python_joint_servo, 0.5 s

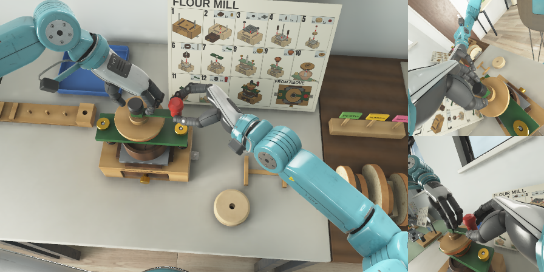R joints 41 51 -54 113 -111 16 -127, 474 -63 254, 0 91 -42, 97 11 24, 23, tips 15 27 125, 23 65 126, 6 65 126. L joints 91 25 -84 82 112 -67 -45, 474 26 261, 0 0 -100, 13 99 0, 44, tips 15 -17 124, 23 -76 125, 6 -76 125. Torso joints 407. Base. Camera 111 -128 918, 42 1 -91, 6 -100 2
right.servo_j([0.716, 0.884, -0.936, 1.977, -1.936, 0.277, -2.217])
right.gripper.move(0.023)
right.move_thumb(0.015, 0.027, 0.125)
right.move_index(0.023, 0.065, 0.126)
right.move_middle(0.006, 0.065, 0.126)
left.servo_j([1.583, 0.442, -1.465, 1.439, 1.951, -1.168, -0.781])
left.gripper.move(0.044)
left.move_thumb(0.015, -0.017, 0.124)
left.move_index(0.023, -0.076, 0.125)
left.move_middle(0.006, -0.076, 0.125)
torso.move(0.407)
base.move(0.000, 0.000, 0.000)

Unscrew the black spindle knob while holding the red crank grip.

right.servo_j([0.715, 0.884, -0.935, 1.978, -1.937, 0.277, -2.216])
right.gripper.move(0.021)
right.move_thumb(0.015, 0.029, 0.124)
right.move_index(0.024, 0.063, 0.125)
left.servo_j([1.563, 0.205, -1.394, 1.029, 2.069, -1.604, -1.446])
left.gripper.move(0.032)
left.move_thumb(0.015, -0.023, 0.124)
left.move_index(0.024, -0.069, 0.125)
left.move_middle(0.006, -0.069, 0.125)
